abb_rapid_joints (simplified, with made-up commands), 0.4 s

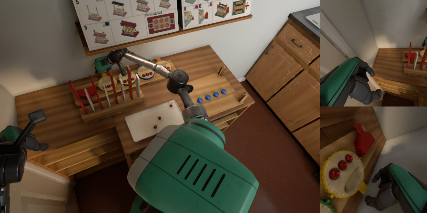R joints 101 49 -82 56 101 -52 -63, 740 -375 66, 36 -26 -90, 58 82 -1, 23, tips 15 20 124, 15 73 125, 7 44 74, -10 40 66, -21 39 60. L joints 132 44 -64 94 93 -99 60, 498 127 402, 0 -29 -96, -100 0 0, 23, tips 14 -20 124, 15 -73 125, 6 -43 74, -10 -40 66, -22 -39 59. Torso joints 154. Base. Camera 151 129 923, 18 -48 -86, -87 -49 9
T_ROB_R: MoveAbsJ [100.6,49.3,-81.8,55.9,100.8,-51.7,-62.8], v10, fine, tool0;
T_ROB_R: g_MoveTo 23.4;
T_ROB_R: Set_thumb [14.8,20.2,124.4];
T_ROB_R: Set_index [15.0,73.4,125.2];
T_ROB_R: Set_middle [6.6,43.9,73.7];
T_ROB_R: Set_ring [-9.7,40.1,66.1];
T_ROB_R: Set_little [-21.0,38.9,59.7];
T_ROB_L: MoveAbsJ [132.1,44.3,-64.3,94.3,92.8,-98.9,59.9], v10, fine, tool0;
T_ROB_L: g_MoveTo 22.7;
T_ROB_L: Set_thumb [14.5,-20.5,124.3];
T_ROB_L: Set_index [14.8,-73.0,125.3];
T_ROB_L: Set_middle [6.5,-43.4,73.7];
T_ROB_L: Set_ring [-9.7,-40.4,65.8];
T_ROB_L: Set_little [-21.6,-39.2,59.2];
Set_torso [154.0];
Set_base [0.0,0.0,0.0];

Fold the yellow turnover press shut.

T_ROB_R: MoveAbsJ [97.1,49.2,-81.2,55.7,100.8,-48.9,-64.0], v80, fine, tool0;
T_ROB_R: g_MoveTo 7.6;
T_ROB_R: Set_thumb [14.8,31.8,124.4];
T_ROB_R: Set_index [15.0,62.0,125.2];
T_ROB_R: Set_middle [6.5,43.9,73.2];
T_ROB_R: Set_little [-21.6,38.8,59.8];
T_ROB_L: g_MoveTo 22.8;
T_ROB_L: Set_thumb [14.6,-20.3,124.3];
T_ROB_L: Set_middle [6.5,-43.5,73.9];
T_ROB_L: Set_ring [-9.8,-39.9,65.3];
T_ROB_L: Set_little [-21.4,-39.3,59.2];
Set_base [0.0,-0.1,0.0];
